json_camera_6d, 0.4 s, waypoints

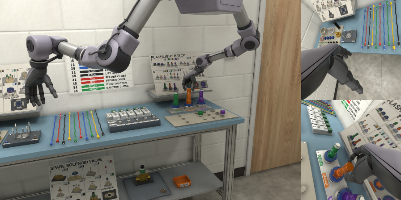R 263 -75 1646, 3 96 28, -84 -13 53, 23, tips 15 20 124, 23 73 125, 5 44 74, -11 40 66, -27 38 60. L -422 -4 1002, 35 93 7, 76 -24 -60, 96, tips 15 12 123, 26 -105 124, 5 -106 125, -16 -106 122, -40 -102 103. Base. Camera 1402, -3 -96 -28
{"right": {"position": [0.263, -0.075, 1.646], "rotation": [-0.545, 0.253, -0.799, -0.838, -0.131, 0.530], "gripper": 0.023, "thumb": [0.015, 0.020, 0.124], "index": [0.023, 0.073, 0.125], "middle": [0.005, 0.044, 0.074], "ring": [-0.011, 0.040, 0.066], "little": [-0.027, 0.038, 0.060]}, "left": {"position": [-0.422, -0.004, 1.002], "rotation": [0.544, -0.266, 0.795, 0.763, -0.236, -0.601], "gripper": 0.096, "thumb": [0.015, 0.012, 0.123], "index": [0.026, -0.105, 0.124], "middle": [0.005, -0.106, 0.125], "ring": [-0.016, -0.106, 0.122], "little": [-0.040, -0.102, 0.103]}, "base": [0.000, 0.000, 0.000]}

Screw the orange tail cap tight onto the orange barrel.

{"right": {"position": [0.259, -0.077, 1.646], "rotation": [0.147, 0.264, -0.953, -0.989, 0.062, -0.135], "gripper": 0.023, "thumb": [0.015, 0.021, 0.124], "index": [0.022, 0.073, 0.125], "middle": [0.005, 0.044, 0.074], "ring": [-0.011, 0.040, 0.066], "little": [-0.027, 0.038, 0.060]}, "left": {"position": [-0.423, -0.004, 1.002], "rotation": [0.544, -0.266, 0.796, 0.764, -0.235, -0.601], "gripper": 0.096, "thumb": [0.015, 0.012, 0.123], "index": [0.026, -0.105, 0.124], "middle": [0.005, -0.106, 0.125], "ring": [-0.016, -0.106, 0.122], "little": [-0.040, -0.102, 0.103]}, "base": [0.000, 0.000, 0.000]}
